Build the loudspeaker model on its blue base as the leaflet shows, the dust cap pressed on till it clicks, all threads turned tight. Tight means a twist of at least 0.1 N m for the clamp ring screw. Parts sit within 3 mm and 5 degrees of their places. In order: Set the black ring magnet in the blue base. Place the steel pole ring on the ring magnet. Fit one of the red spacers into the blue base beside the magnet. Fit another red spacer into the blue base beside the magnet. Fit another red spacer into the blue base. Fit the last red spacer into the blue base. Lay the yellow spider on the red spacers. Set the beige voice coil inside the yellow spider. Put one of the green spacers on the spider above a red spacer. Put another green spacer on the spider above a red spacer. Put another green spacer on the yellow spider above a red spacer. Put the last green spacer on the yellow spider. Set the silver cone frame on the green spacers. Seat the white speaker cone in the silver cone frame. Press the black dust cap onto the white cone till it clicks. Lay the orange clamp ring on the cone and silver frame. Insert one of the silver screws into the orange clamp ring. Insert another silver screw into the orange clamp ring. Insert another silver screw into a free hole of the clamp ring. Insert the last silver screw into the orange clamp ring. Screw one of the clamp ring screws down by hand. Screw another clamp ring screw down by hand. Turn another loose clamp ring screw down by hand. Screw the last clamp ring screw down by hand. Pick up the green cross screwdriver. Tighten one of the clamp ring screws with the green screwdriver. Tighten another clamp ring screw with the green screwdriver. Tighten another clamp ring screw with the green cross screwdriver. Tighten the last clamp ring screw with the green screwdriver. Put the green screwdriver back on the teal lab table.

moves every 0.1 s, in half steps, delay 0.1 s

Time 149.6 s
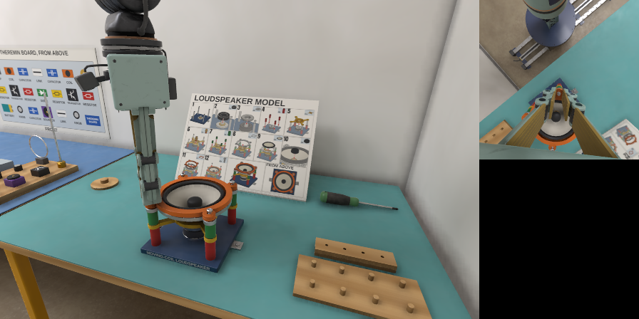C521 R461559359500600500457500590018e411377315

hold
R500502500
R500504498500498500500
hold
hold
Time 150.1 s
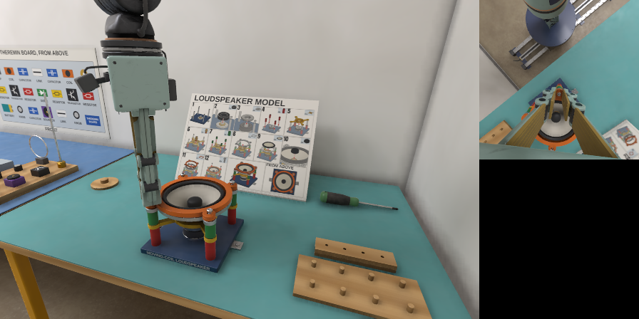C521 R461559358500600500456500590018e411377315

hold
R500500500500500500489
hold
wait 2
R500500500
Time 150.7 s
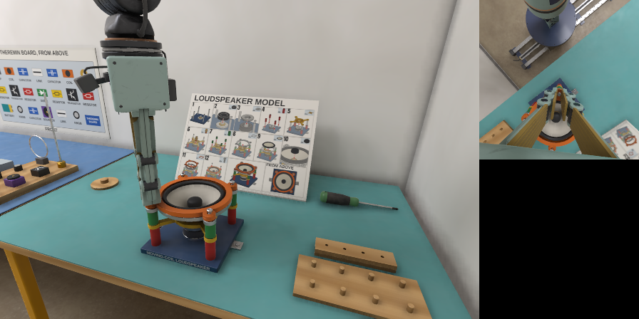C521 R461560358500600500456500590010e411377315

hold
R500500500500518500500
R500500500500552500500
R500500500500574500500
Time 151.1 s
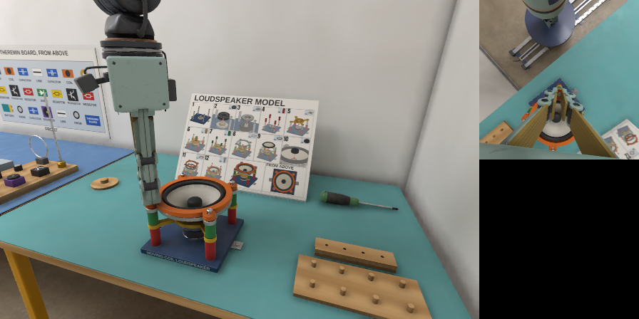C521 R461560359500600500461500592010e411377315

R500500500500580500500
R500500500500580500500
R500500500500582500500
R500500500500582500500
